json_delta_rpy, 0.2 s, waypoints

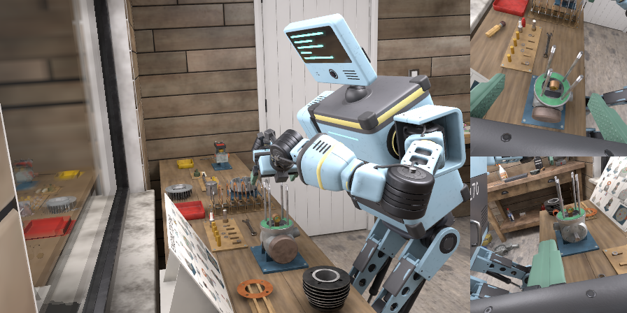R 263 -340 239, 17 97 -19, 99 -17 0, 0. L 438 49 310, -13 -78 -62, -99 17 -1, 110. Base. Camera 940 1185 672, -31 -92 -23, -94 33 -6

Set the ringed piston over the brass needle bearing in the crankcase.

{"right": {"position": {"x": 0.1, "y": -1.0, "z": -0.4}, "rotation": {"roll": 0.1, "pitch": 0.0, "yaw": 0.0}}, "left": {"position": {"x": 0.3, "y": -0.9, "z": -0.1}, "rotation": {"roll": 0.1, "pitch": 0.0, "yaw": 0.0}}, "base": {"forward": -2.0, "left": -24.3, "turn_left": -1.3}}
